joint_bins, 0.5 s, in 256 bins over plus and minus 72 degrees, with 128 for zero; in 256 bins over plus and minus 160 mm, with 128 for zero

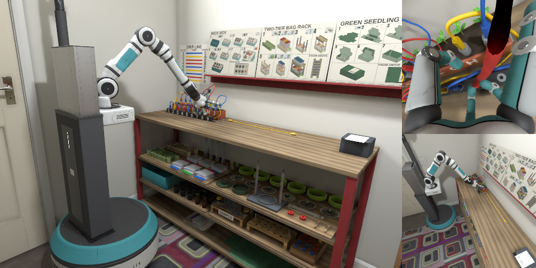R joints 18 34 108 112 23 45, 741 -116 852, 76 12 -63, -61 -17 -77, 50, tips 0 -32 133, 113 -37 129, 13 32 131, -13 29 130, -113 -37 129. Torso joints 563. Base. Camera -623 -1312 1173, 71 65 -27, 67 -74 2

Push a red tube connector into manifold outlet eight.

128 128 128 128 128 129 81 128 128 128 128 128 128 133 121 130 123 123 132 128 128 128 128 128 128 128
